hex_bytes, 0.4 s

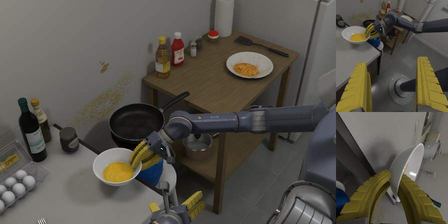R -146 1222 1117, -74 59 -32, -54 -81 -23, 2. L 11 1012 777, 14 54 83, 95 -30 3, 110. Camera 1298, -1 65 76, 100 1 0

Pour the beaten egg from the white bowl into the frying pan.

4F16DE5E98096C98EBFFF800800800800800800002
